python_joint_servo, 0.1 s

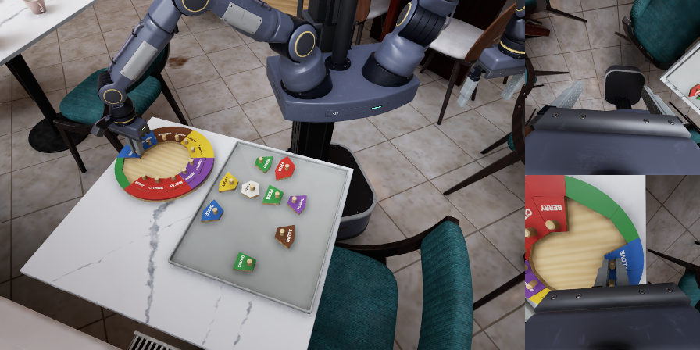R joints 67 37 -18 78 10 47 -47, 160 -699 786, 0 0 -100, -62 -79 0, 11. L joints -24 15 -10 100 -18 71 21, 418 170 1025, 0 0 -100, 0 -100 0, 110. Torso joints 478. Base. Camera 944 -489 1532, -62 14 -77, 22 98 0
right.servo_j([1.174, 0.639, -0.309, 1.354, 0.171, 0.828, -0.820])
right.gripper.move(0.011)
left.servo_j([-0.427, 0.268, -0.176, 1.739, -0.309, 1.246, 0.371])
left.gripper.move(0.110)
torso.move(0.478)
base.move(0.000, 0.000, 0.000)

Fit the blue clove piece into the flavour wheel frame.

right.servo_j([1.171, 0.640, -0.312, 1.354, 0.172, 0.830, -0.811])
right.gripper.move(0.024)
